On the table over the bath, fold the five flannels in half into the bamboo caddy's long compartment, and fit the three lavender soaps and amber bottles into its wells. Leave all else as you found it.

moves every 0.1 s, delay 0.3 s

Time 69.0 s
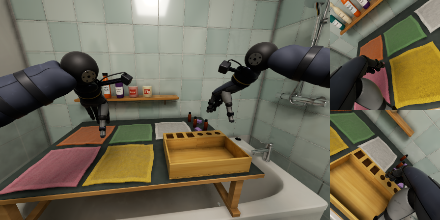C517 R557538364500600500468500595096t515488623i521606624m504606625r487607622l472604602e612511280 L450546352501600500533500405096t515512623i521394624m504394625r487393622l472396602e406531276 E481517

hold
E503510
E511536
E521569
E529596
E532607
E529598
E521570
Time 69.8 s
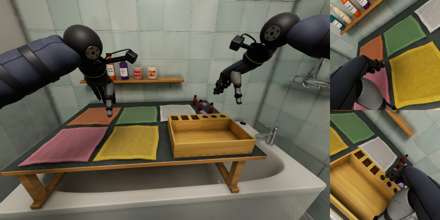C530 R566533361500600500475500597096t515488623i521606624m504606625r487607622l472604602e615506273 L459540357501600500526500403096t515512623i521394624m504394625r487393622l472396602e410525284 E485531

hold
hold
hold
hold
hold
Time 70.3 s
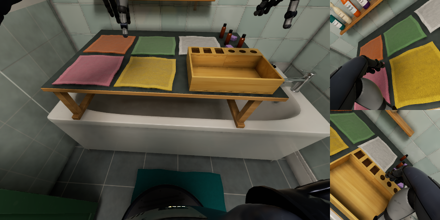C551 R580525358500600500485500599096t515488623i521606624m504606625r487607622l472604602e620498265 L473533365501600500515500401096t515512623i521394624m504394625r487393622l472396602e417518297 E491551

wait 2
E509497
E531491
E563482
E596474
E623467
E639462
